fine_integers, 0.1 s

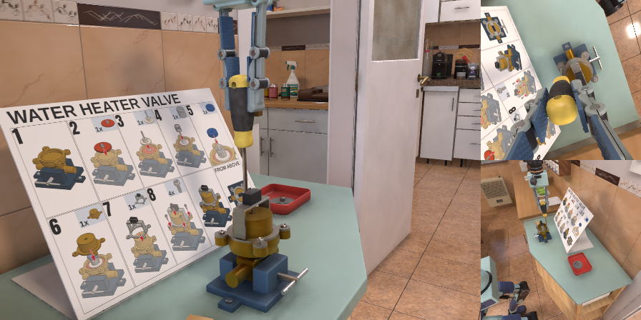R 497 191 1111, 0 0 -100, -96 29 0, 31. Base. Camera 240 718 1157, 44 -87 -23, -90 -44 -3
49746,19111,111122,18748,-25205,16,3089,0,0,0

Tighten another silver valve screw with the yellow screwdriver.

49887,19123,111222,24291,-19922,17,2208,-13,2,0
